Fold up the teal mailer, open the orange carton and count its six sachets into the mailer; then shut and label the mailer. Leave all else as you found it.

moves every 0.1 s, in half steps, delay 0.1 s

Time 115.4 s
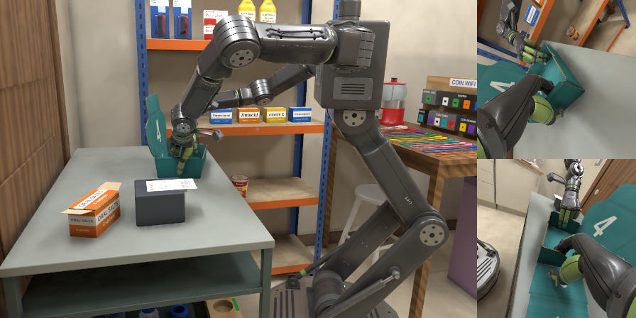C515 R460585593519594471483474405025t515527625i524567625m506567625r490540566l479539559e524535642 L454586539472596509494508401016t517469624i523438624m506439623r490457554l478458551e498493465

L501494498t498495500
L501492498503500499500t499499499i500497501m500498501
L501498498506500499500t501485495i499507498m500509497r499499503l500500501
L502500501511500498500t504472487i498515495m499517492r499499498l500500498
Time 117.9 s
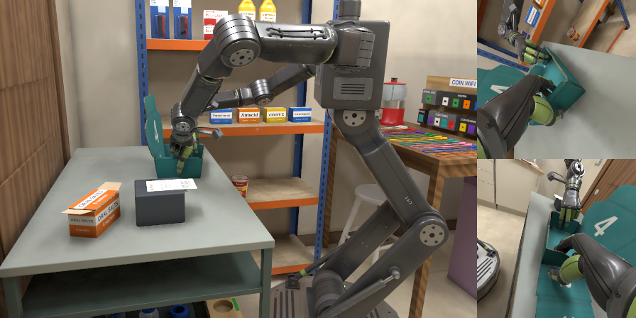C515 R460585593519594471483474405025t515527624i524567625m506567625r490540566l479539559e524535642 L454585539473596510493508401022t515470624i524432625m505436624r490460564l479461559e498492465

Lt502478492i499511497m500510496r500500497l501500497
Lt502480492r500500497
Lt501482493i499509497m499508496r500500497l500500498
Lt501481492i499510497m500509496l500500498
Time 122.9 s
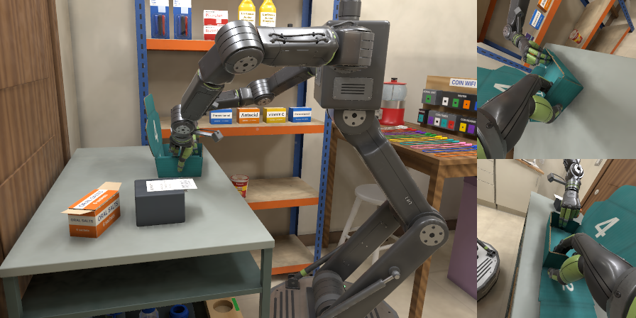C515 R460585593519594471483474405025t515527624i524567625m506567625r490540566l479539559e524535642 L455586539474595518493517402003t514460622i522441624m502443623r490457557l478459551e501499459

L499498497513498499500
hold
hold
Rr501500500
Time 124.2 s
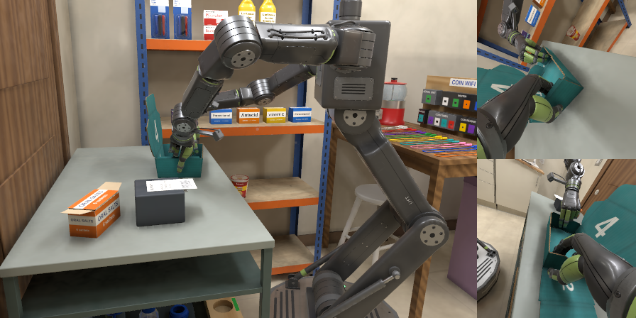C515 R460585593519594471483474405025t515527624i524567625m506567625r490540566l479539559e524535642 L454586539472595510494509401004t515461622i523441624m505443623r490457556l478458551e498493465

hold
hold
L504526498t502488496
L504530498
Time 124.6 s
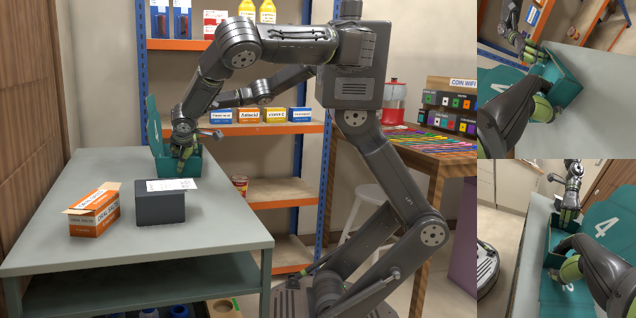C515 R460585593518594471483474405025t515527624i524567625m506567625r490540566l479539559e524535641 L454586539472595510494509401004t515461622i523441624m505443623r490457556l478458551e498494465

L504536498497500498500
L504542498495500497500
hold
hold
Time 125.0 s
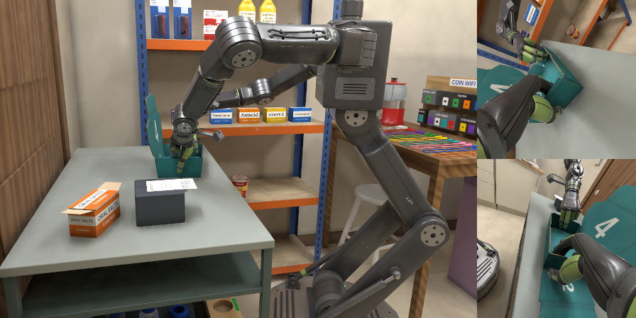C515 R461585593518594471483474405025t515527624i524567625m506567625r490540566l479539559e524534641 L454586539470595509494507400004t516462623i523442624m505444623r490457555l478458551e498494466

hold
L505544496496500495500
L505546496494500494500
hold
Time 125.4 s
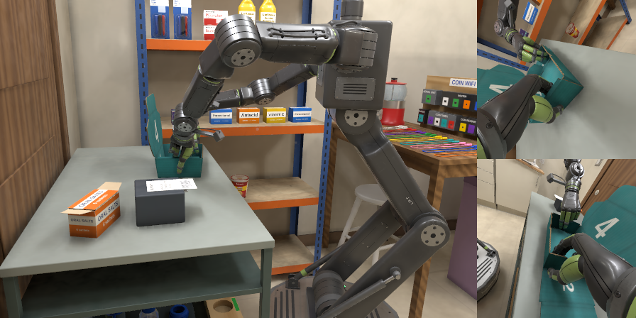C515 R461585593518594471483474405025t515527624i524567625m506567625r490540566l479539559e524535641 L454587539470595507494505400004t516463623i523442624m505444623r490457554l478458551e497493467

L505546496497502493500
hold
hold
hold
L506546494497500493500t501488496i500503499m500502500
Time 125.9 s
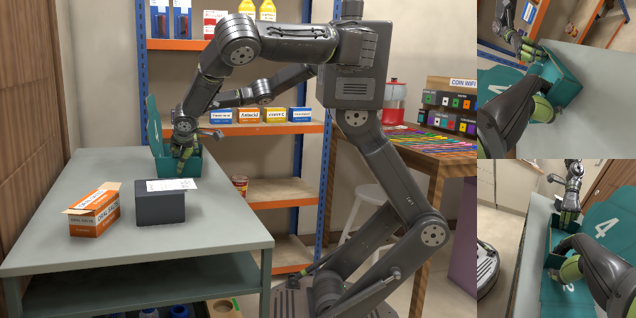C515 R461585593518594471483474405025t515527624i524567625m506567625r490540566l479539559e524535641 L454587539470595507494505400005t516463623i523443624m505445623r490457553l478458551e497492468

L506546494494500494500t500489497i500502499
Lt500490497m501501500
Lt500491497
Li500502500
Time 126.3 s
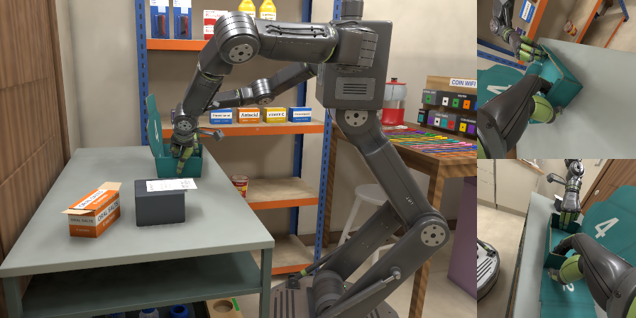C515 R461585593518594471483474405025t515527624i524567625m506567625r490540566l479539559e524535641 L454587539469595505494503400005t516463623i523442624m506444623r490457553l478458551e496491469

hold
Lt500491498i500501500
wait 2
L506524494t501481493i499506498m499505498r500500504l500501501
L506504494t503469485i498513495m499511495
L507502497t504465480i497516493m499514492
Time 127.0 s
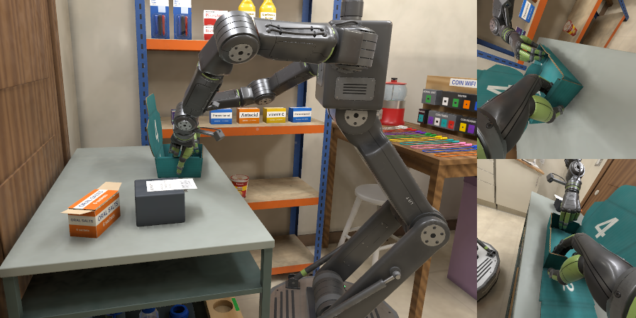C515 R460585594518594471483474405025t515527624i524567625m506567625r490540566l479539559e524535641 L454587539470595504494502400005t516462623i523442624m506444624r490457554l478458551e496490469

Lt504465480i497518492m499516491
Lt504465480m498516491r500500502l501500499
Li498518492
Lr500500501
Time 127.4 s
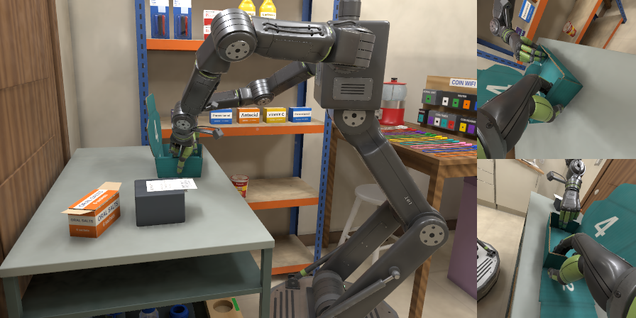C515 R460585594519594471483474405025t515527624i524567625m506567625r490540566l479539559e524535642 L454587539471596504494502400003t517461623i522442625m505444624r490457555l478459551e496489469

hold
hold
L504512498
L504522498
L505530496
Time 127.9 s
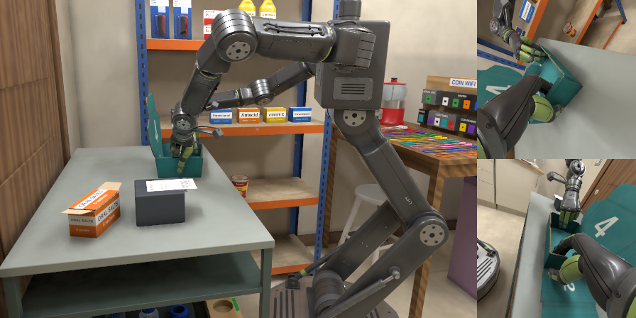C515 R460585593518594471483474405025t515527624i524567625m506567625r490540566l479539559e524535642 L454587539471596504494503400003t517461623i522442624m506445623r490457554l478459551e496490469

L505538496
L505540496
L506542494
hold
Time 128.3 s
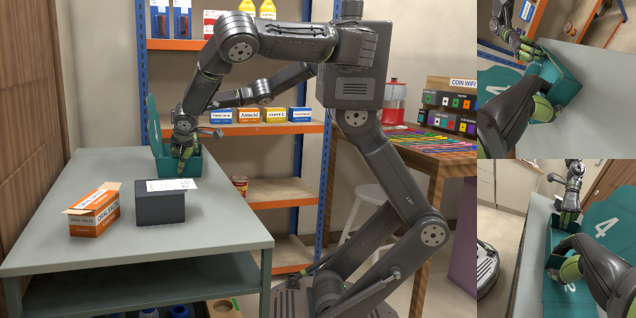C515 R461585593518594471483474405025t515527624i524567625m506567625r490540566l479539559e524534641 L454587539470595504494503400003t517462623i522443624m506445623r490457554l478459551e496491469

L506542494
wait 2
L506544494t503469484i499514494m499512494
L506546494t502472487i499512495m500510495l500499500
Lt501475489i499510496m500509496
Lt501477491i498509497m501508497
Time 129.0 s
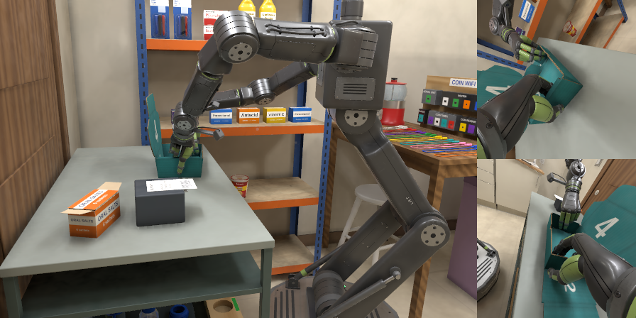C515 R461585593518594471483474405025t515527624i524567625m506567625r490540566l479539559e524535641 L454587539470595504494503400003t517462623i523443624m506446623r490457554l478458550e496491470

Lt501478491i499508497m499507497
Lt501479492
Lt501480492m500506497
Li499507497m500506497
Lt500481493
hold
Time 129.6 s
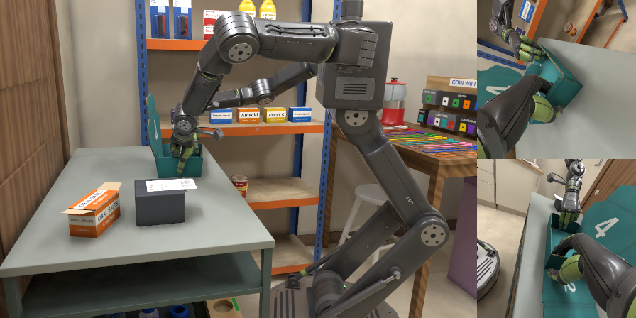C515 R461585593518594471483474405025t515527624i524567625m506567625r490540566l479539559e524535641 L454587539470595504494503400004t517463623i524443624m506446623r490457553l478458550e496491470

Lt500483494i499506498m500505498
L507548493t500485495i499505499m500504499
L507550493t500486496i499504499m500503499
L507550493t500487496
R496502500 L507550493t499487496i499503499m500502499
